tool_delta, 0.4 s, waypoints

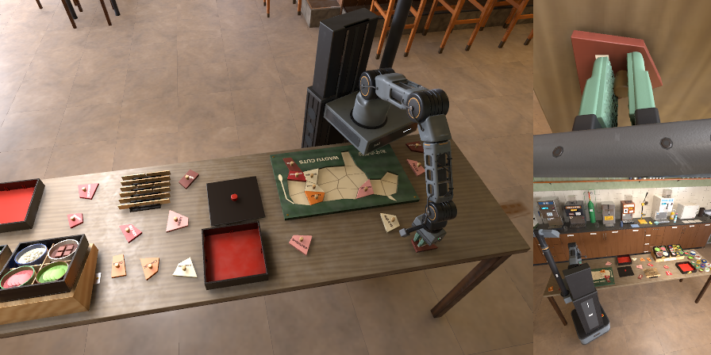R 559 1133 642, 0 100 0, -44 0 90, 13. Base. Camera 1148, 0 77 64, 100 0 0

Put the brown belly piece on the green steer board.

R519538447500500476487
